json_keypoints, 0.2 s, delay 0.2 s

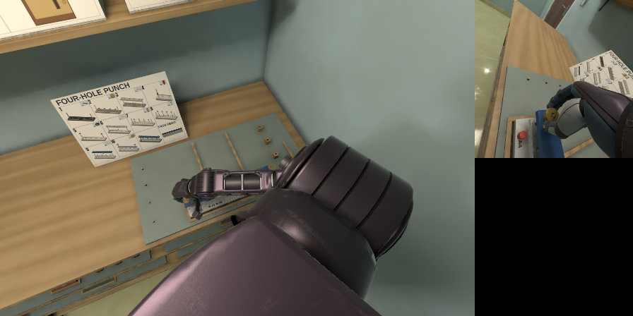R 383 -110 122, 0 1 -100, 91 42 0, 21, tips 11 22 104, 20 53 105, 7 57 106, -9 36 47, -18 35 43. Base. Head -48 60. Camera 94 -51 827, 33 -37 -87, -75 -67 0
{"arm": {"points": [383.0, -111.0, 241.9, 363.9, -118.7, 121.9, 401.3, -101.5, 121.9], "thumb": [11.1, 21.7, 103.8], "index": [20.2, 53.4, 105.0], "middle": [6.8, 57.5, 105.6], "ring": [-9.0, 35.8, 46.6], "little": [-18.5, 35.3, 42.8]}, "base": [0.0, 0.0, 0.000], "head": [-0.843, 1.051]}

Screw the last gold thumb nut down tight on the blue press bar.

{"arm": {"points": [383.2, -112.8, 242.7, 370.3, -117.9, 122.7, 395.1, -107.0, 122.7], "thumb": [12.8, 28.6, 102.3], "index": [19.2, 50.2, 104.4], "middle": [5.9, 52.5, 104.1], "ring": [-9.1, 36.0, 46.3], "little": [-18.1, 35.3, 42.8]}, "base": [0.1, -0.2, -0.001], "head": [-0.841, 1.050]}
